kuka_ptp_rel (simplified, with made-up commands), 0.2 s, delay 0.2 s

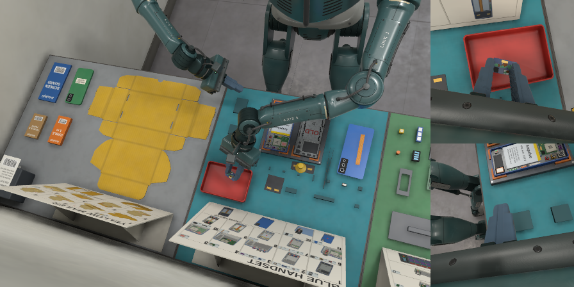R joints 31 85 -53 132 -70 46 -59, 298 -189 96, 3 70 -71, 100 -5 0, 0. L joints 73 -7 -88 63 46 -63 53, 570 -150 64, 52 -24 -82, -42 -91 0, 24. Torso joints 376. Base. Camera 830 98 1178, -28 -27 -92, -24 95 -20

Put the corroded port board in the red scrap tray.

R: GRIP(0.4)
L: PTP_REL {A1 -1.74, A2 -1.04, A3 -0.41, A4 -2.79, A5 -0.82, A6 2.21, A7 -0.84}
L: GRIP(19.7)
